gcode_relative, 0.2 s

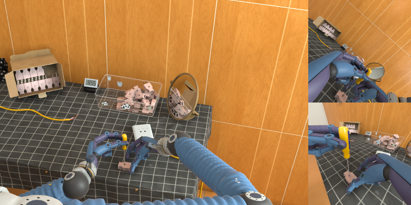R 676 -293 627, -31 56 -77, 88 47 -1, 37, tips 15 4 144, 15 78 142, 6 35 80, -9 31 70. L 658 -267 746, 67 -74 -1, -74 -67 -3, 13, tips 17 -27 145, 24 -55 142, 7 -54 142, -9 -29 61. Camera -521 -616 1936, 76 15 -64, 22 -97 3

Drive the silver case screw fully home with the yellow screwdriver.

T1 G91 G1 X0.0 Y0.0 Z0.0 A0.0 B0.0 C0.0 S36.9
T2 G91 G1 X0.4 Y-0.4 Z0.0 A0.0 B0.0 C0.0 S0.1
